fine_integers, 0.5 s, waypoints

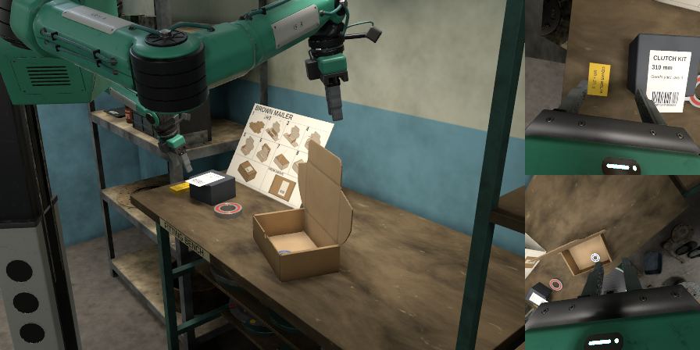R 646 -261 436, 17 7 -98, 0 -100 -8, 30. L 261 402 105, 27 18 -95, 56 -83 1, 78. Base. Camera 431 -1245 669, 6 94 -35, 100 -7 -1
64617,-26077,43607,-30552,90,-2588,3050,26083,40247,10533,-28773,-8865,-4865,7783,0,0,0

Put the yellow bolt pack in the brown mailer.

64615,-26084,43610,-30545,92,-2586,3050,24768,42638,5165,-28244,-9628,-5423,7783,-1,0,4
